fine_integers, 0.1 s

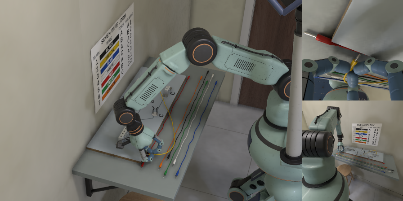R 397 241 17, -37 -22 -90, 6 -98 21, 4, tips 0 -12 132, 8 6 132, -7 5 132. Base. Camera -9 1444 1254, 26 -75 -61, -94 -34 2
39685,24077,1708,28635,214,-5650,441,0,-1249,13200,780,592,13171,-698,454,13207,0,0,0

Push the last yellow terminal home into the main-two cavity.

39779,24055,1508,28656,181,-5685,0,0,-715,12939,568,35,12791,-479,-82,12895,1,2,0
